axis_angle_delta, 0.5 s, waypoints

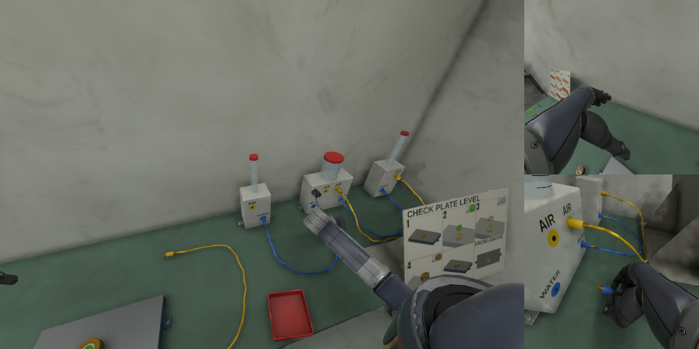R 498 -432 30, 45 -10 -89, -21 -98 0, 1, tips 18 34 106, 19 57 107, 7 44 67, -10 40 59, -21 40 54. L 441 420 313, 47 -12 -87, -62 -75 -23, 96, tips 15 12 123, 21 -106 124, 4 -106 125, -13 -107 122, -28 -104 102. Base. Camera 116 -26 664, 76 -24 -61, -30 -95 0

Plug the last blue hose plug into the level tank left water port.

right position: 1.3 1.3 1.4; rotation: 0.03 0.43 0.90 11.7; gripper: 0.0; thumb: 0.1 0.9 -0.5; index: 0.2 -1.0 -0.5; middle: 0.0 0.1 -0.5; ring: 0.0 0.1 -0.3; little: 0.0 0.1 -0.3
left position: 0.0 0.0 0.0; thumb: 0.0 0.0 0.0; index: 0.0 0.0 0.0; middle: 0.0 0.0 0.0
